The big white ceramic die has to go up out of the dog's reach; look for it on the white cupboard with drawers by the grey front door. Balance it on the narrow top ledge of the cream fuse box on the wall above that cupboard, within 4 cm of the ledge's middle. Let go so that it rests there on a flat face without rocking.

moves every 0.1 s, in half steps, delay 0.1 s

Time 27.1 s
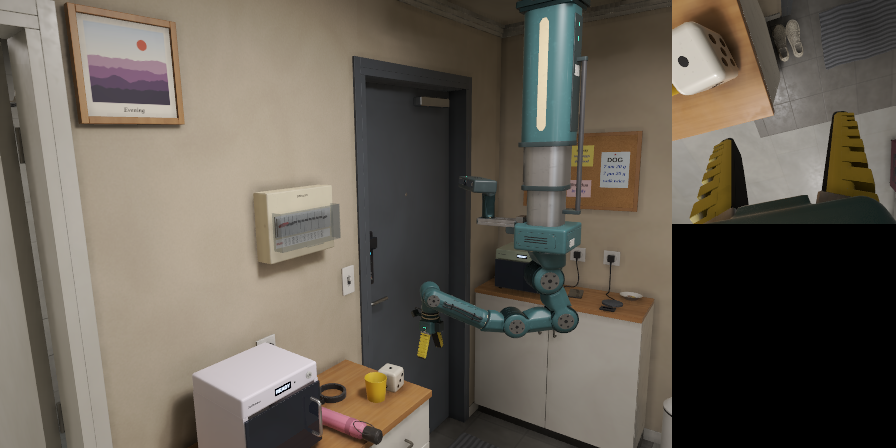C510 R580696656500600500566500575092e649661636

hold
R500496500
R500486500e500486500
R500474500e500472500
R498462500e500462500
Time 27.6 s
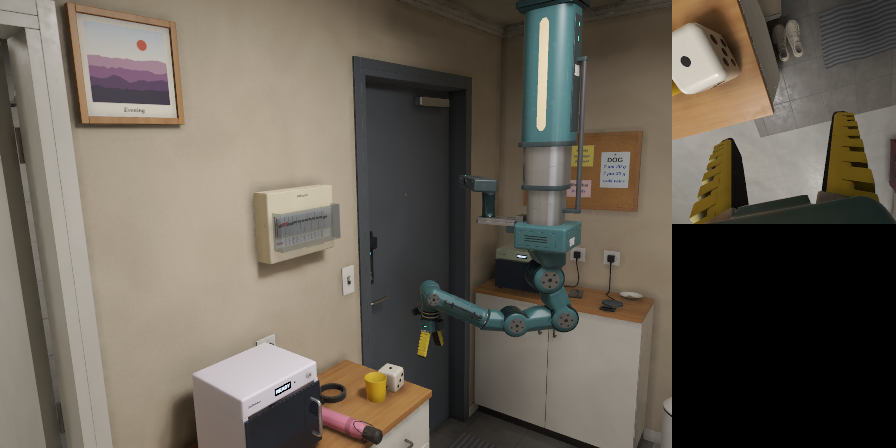C510 R580694656500600500566500575092e648660636

R500452500e498458500
R500450500e498456500
R500452500e498456500
R500458500e500458500
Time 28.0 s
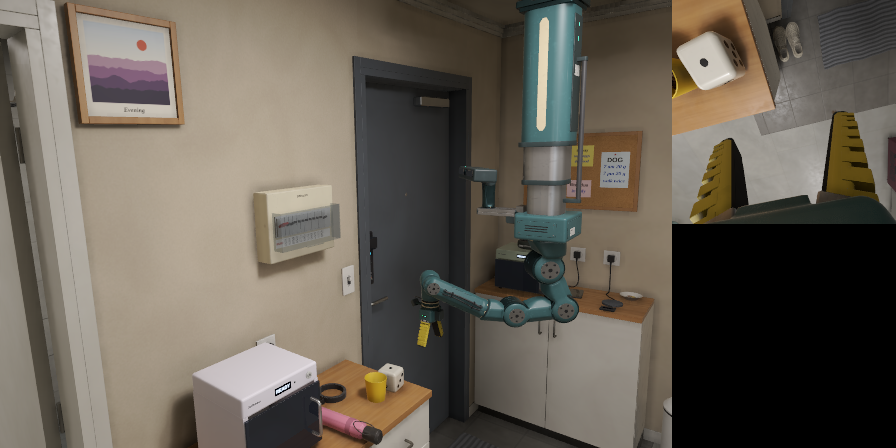C510 R580684656500600500566500575092e648651636

R500458500e500458500
R500462500e500460500
R500462500e500460500
R500460500e500460500
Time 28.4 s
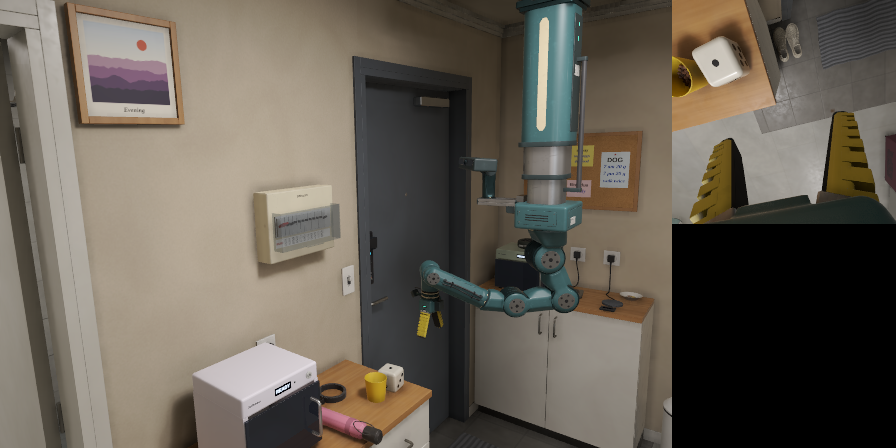C510 R580675656500600500566500575092e648642636

R500460500e500460500
R500462500e500462500
R500464500e500464500
R500464500e500464500
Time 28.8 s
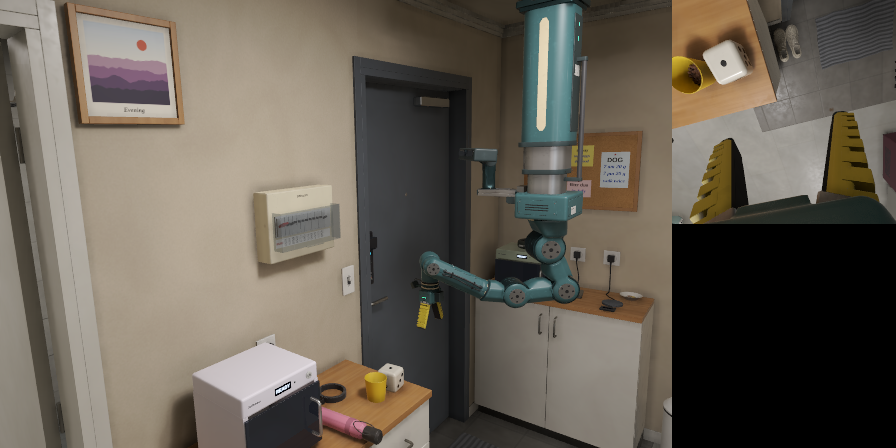C510 R580667656500600500566500575092e648634636

R500464500e500464500
R500466500e502464500
R500474500e504466500
Re504478500
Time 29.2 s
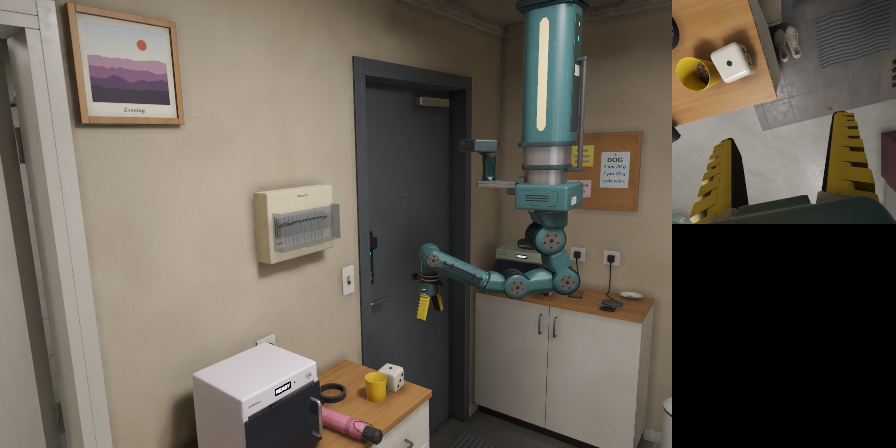C510 R580659656500600500566500575092e648626636

hold
hold
hold
hold
hold
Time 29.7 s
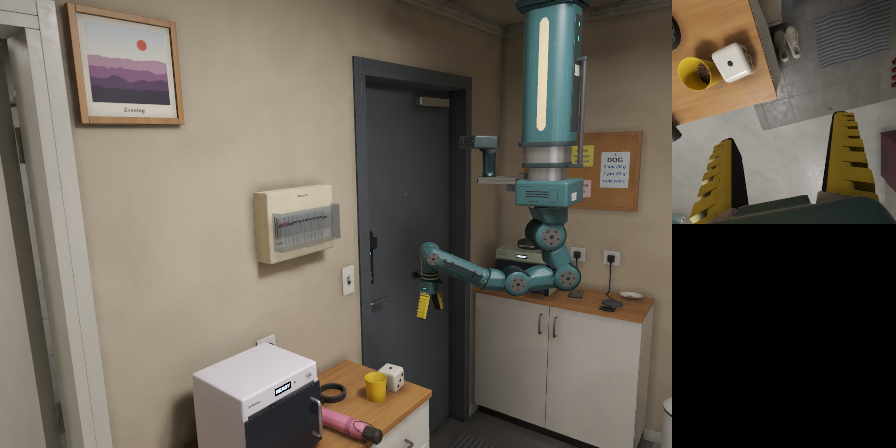C510 R580659656500600500566500575092e649624636

B506500500
B518500500
B534500500
B547500500
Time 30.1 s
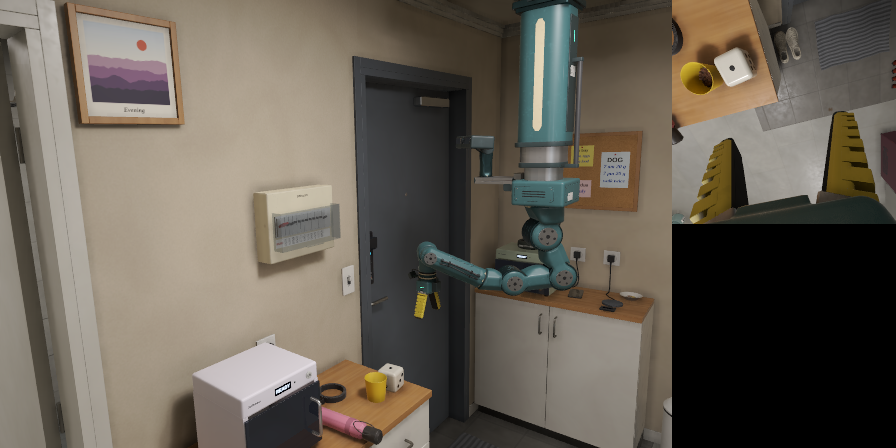C510 R577659659500600500566500575092e646624638

B556500501
R500498500 B559500501
B558500500
B553500500
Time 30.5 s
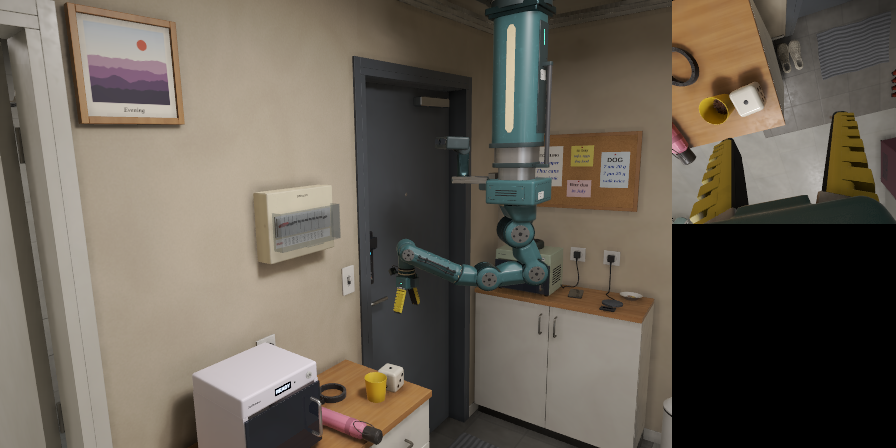C510 R559659675500600500566500575092e630624653

B544500500
B530500500
B514500500
hold
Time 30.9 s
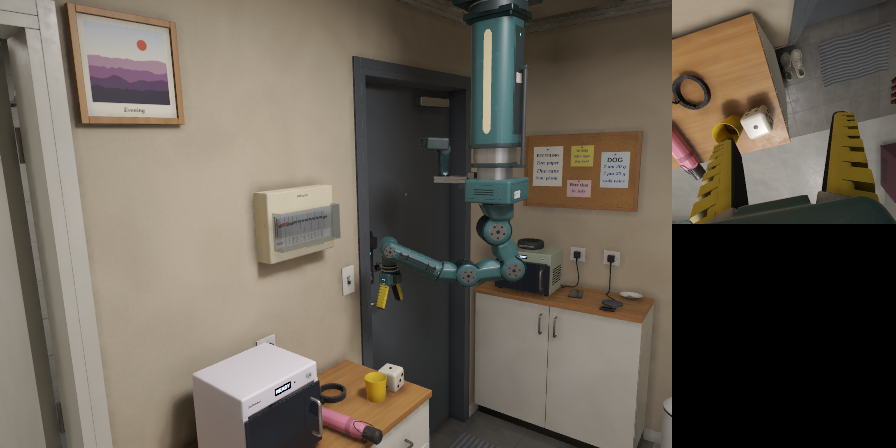C510 R546658686500600500566500575092e615623666

hold
hold
hold
hold
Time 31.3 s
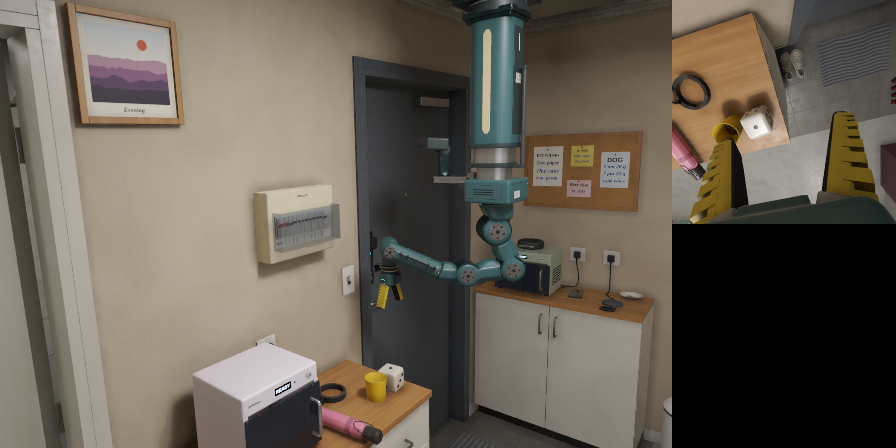C510 R546659686500600500566500575092e615623666

R498512486500494500500
R497526472500488500500
R497532464500478500500
R497530466500468500500
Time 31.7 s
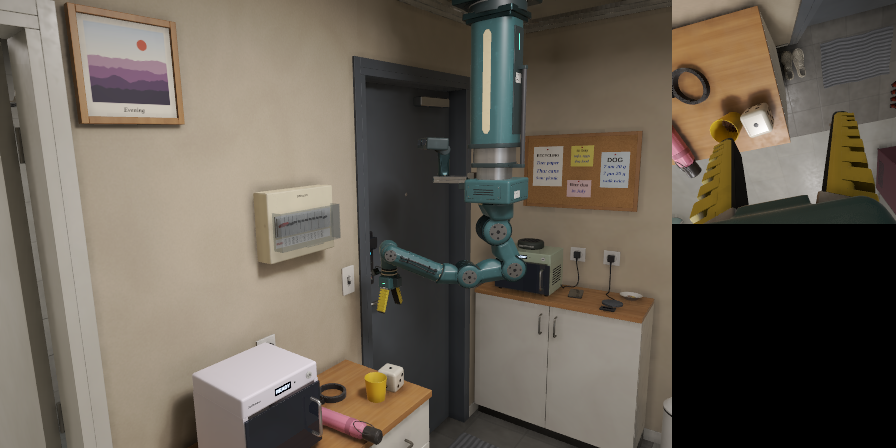C510 R546662682500600500561500579092e616624665

R495524470500462500500
R497520474500462500500
R497518478500462500500
R497520478498462500500
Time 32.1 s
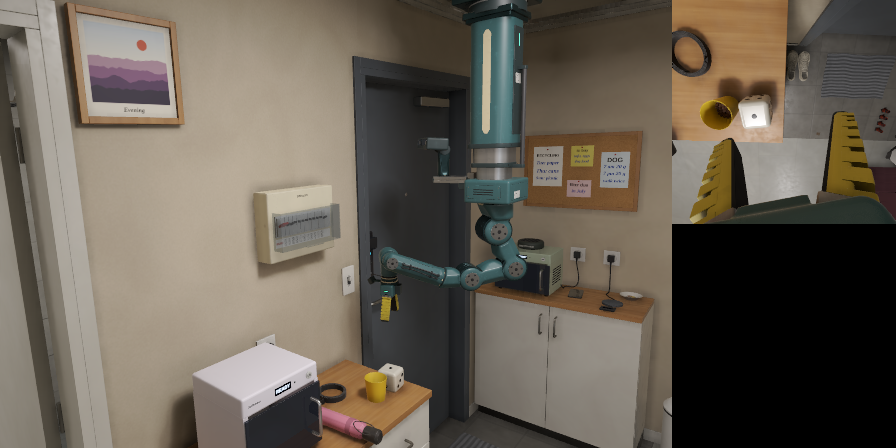C510 R545667676500600501538499593092e617626663

R497518480498462500500
R497518478500462500500
R497518478500462500500
R497520480500462500500
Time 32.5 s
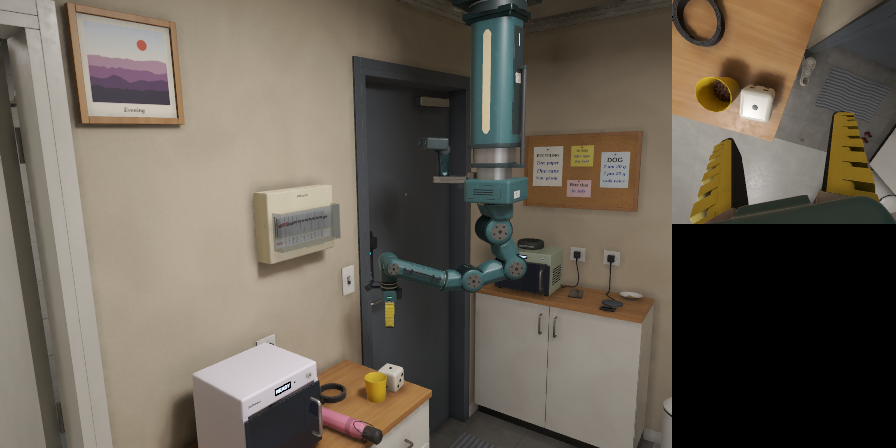C510 R545671671500600500510500599092e617628662

R497518480500462502500
R499520480500462500500
R499520480500462500500
R495520480498462500500
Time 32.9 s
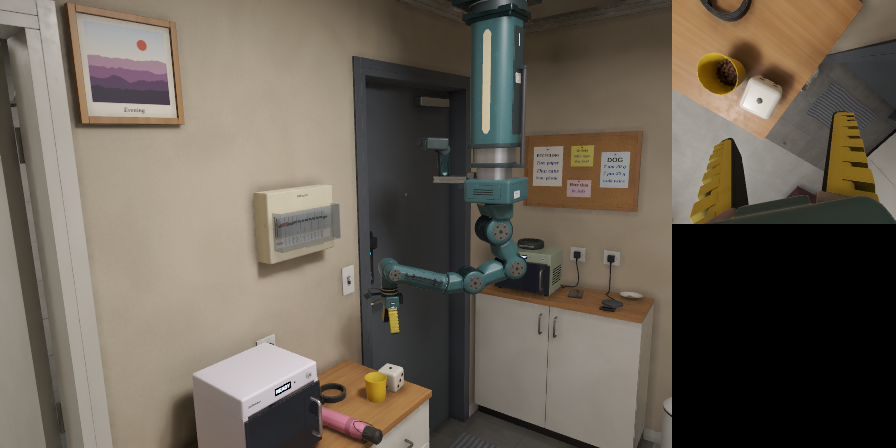C510 R544675667500600500482500598092e618629661

R497520480498462500500
R497520480500462500500
R500522482500462500500
R498522484500464502500
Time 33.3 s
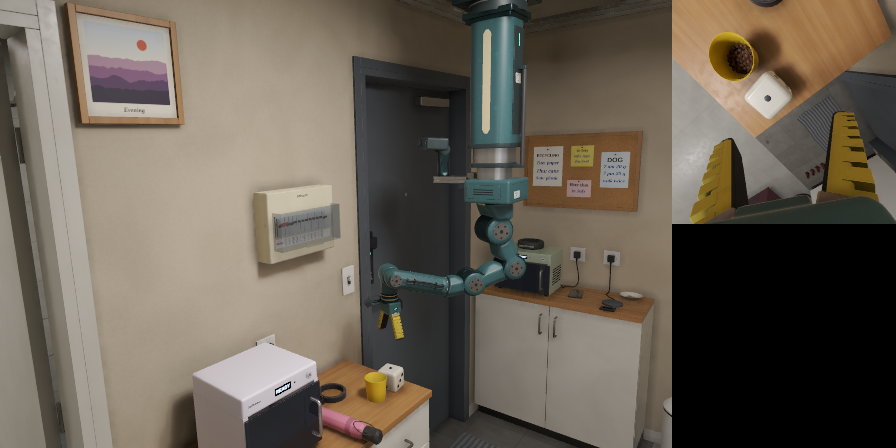C510 R544680662500600500455500589092e618630661

R498522484500464502500
R498524482500462500500
R498526482500462500500
R498534482500462500500
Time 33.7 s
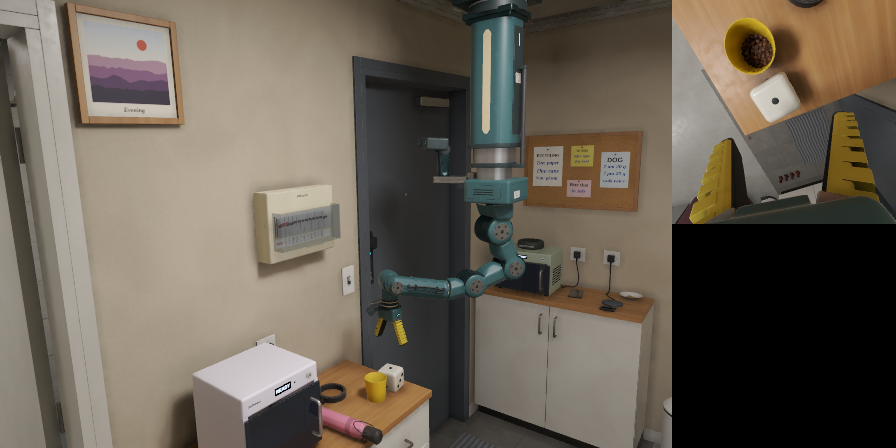C510 R543685659500600500432500573092e618632660

R499548480500468500500
R497558480500476500500
R500554486498486500500
R498540492
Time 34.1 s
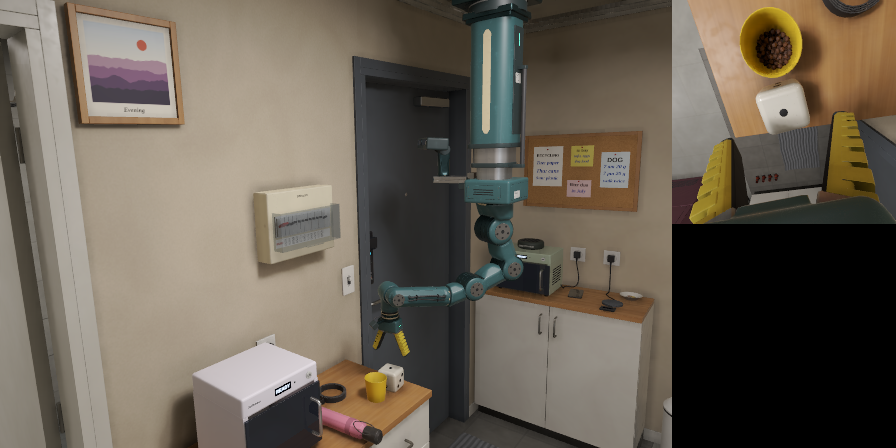C510 R543695655501600500418500557092e617634659

R500522498500500502500
hold
hold
hold
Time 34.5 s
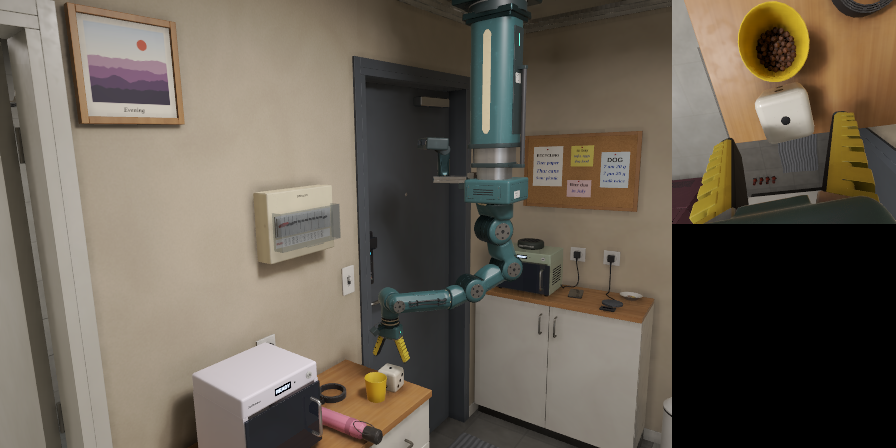C510 R543699654500600500417500556092e617636658

R498514500
R498532500
R498550500
R500556502
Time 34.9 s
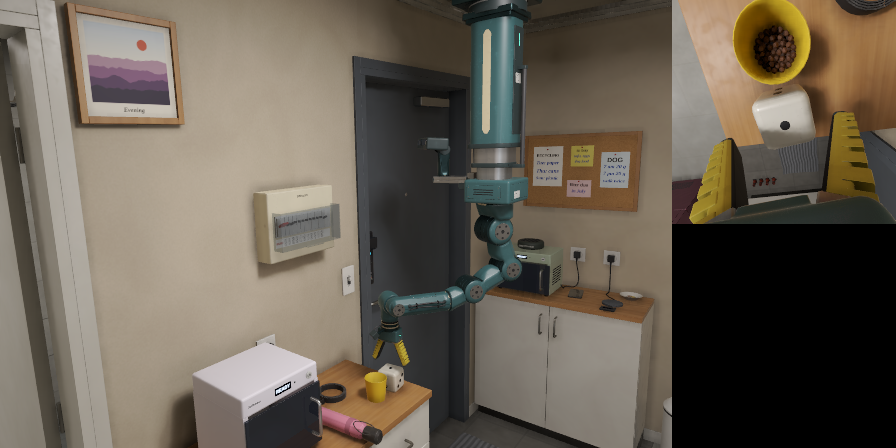C510 R542704654500600500417500556092e617637658

R500554502
R500546500
R500538498
R500528500
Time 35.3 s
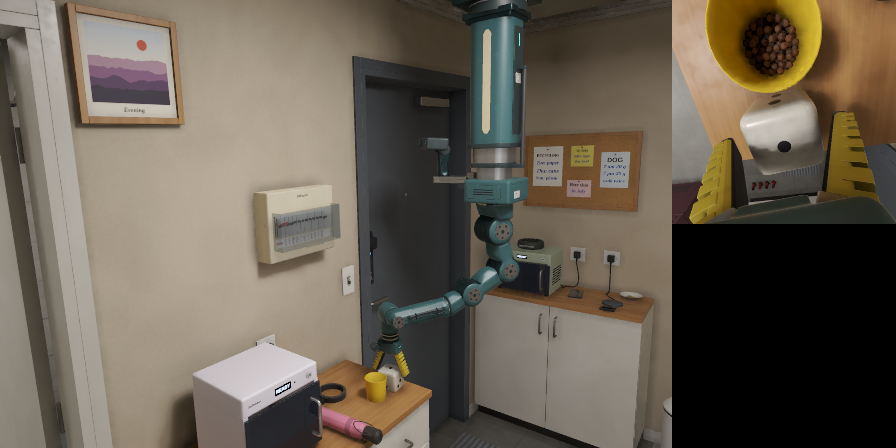C510 R542715654500600500417500556092e615639658

R500516500
hold
hold
R500500500500500500460
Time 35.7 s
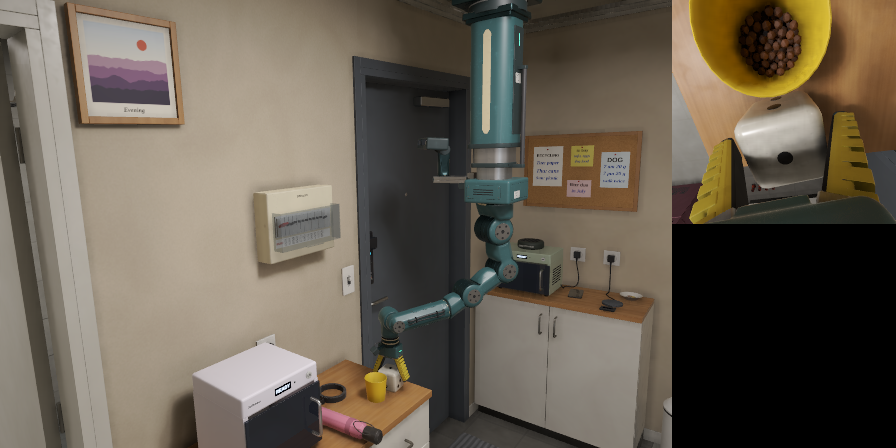C510 R542718654500600500417500556092e615640658

R500500500500500500460
R500500500500500500460
R500498500500500500490
R498496500500500500490
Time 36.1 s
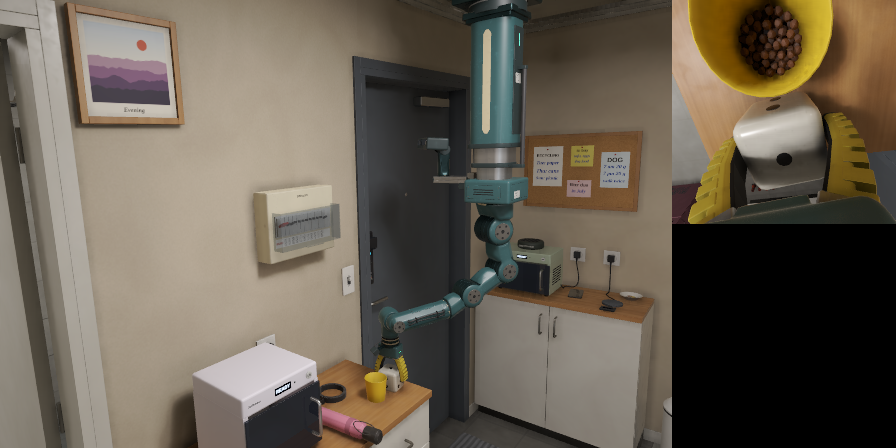C510 R543718654500600500417500556079e615640658

R498496500500500500490
R498498500500500500490
R500498500500500500490
hold
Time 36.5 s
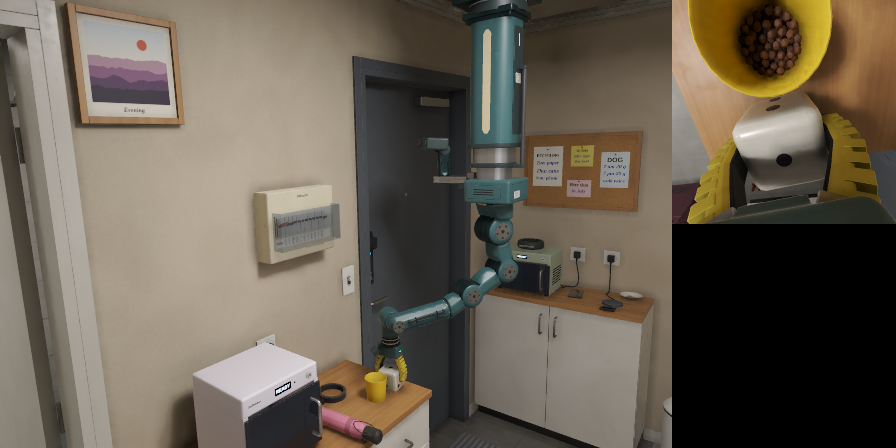C510 R542718654500600500417500556076e614640658

hold
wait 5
R498478500e506502502
R498454500e510498504
R500428500
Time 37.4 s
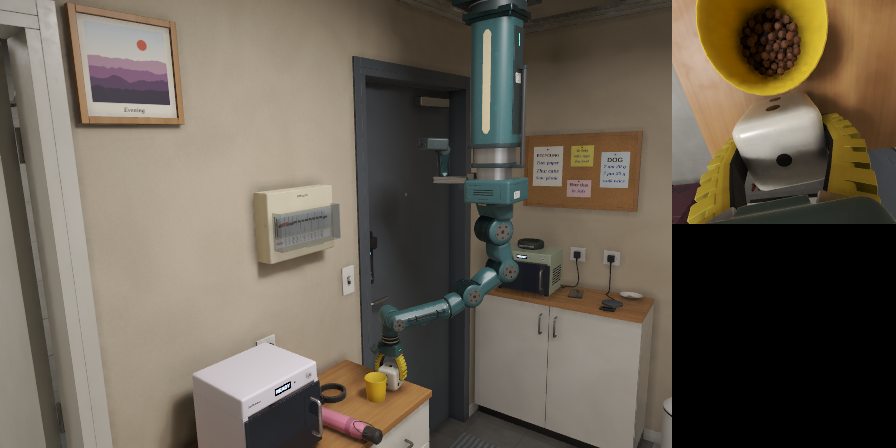C510 R542715654500600500417500556076e615640658

R498408498500502500500
R496396496498504502500
R492390494494506502500
R488390492492512504500
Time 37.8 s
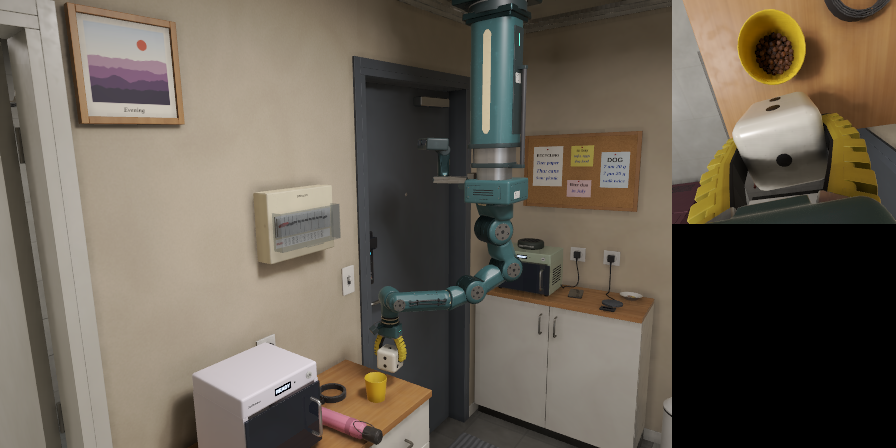C510 R542696654498600499418499558076e618637659

R482388488490516506500
R480390485488520508500
R476390483484522512500
R474396483482526514500
